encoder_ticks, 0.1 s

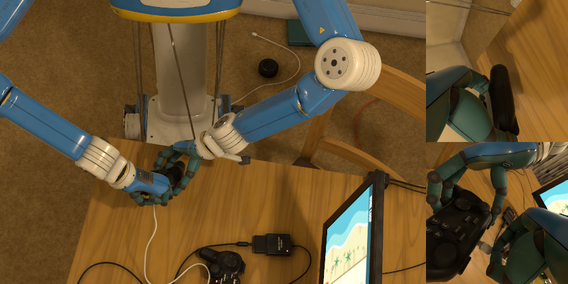R joints 56 49 -84 98 84 -29 -43, 495 -48 107, 19 2 -98, -4 100 2, 0, tips 16 39 107, 19 51 109, 7 46 62. L joints 78 39 -122 106 -49 -5 37, 426 -15 93, 59 -49 -64, 79 51 34, 64, tips 12 -9 124, 22 -83 126, 6 -93 125. Torso joints 711. Camera 1138 50 1492, -51 2 -86, 1 100 2
2685,2605,1092,3166,3005,1719,1559,0,16,39,107,19,51,109,7,46,62,2939,2486,656,3260,1491,1992,2464,64,12,-9,124,22,-83,126,6,-93,125,711

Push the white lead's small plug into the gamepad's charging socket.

2674,2613,1089,3180,2992,1728,1580,0,21,60,92,24,31,92,7,46,62,2937,2491,662,3257,1491,1986,2466,49,19,-46,116,20,-58,120,4,-76,123,711
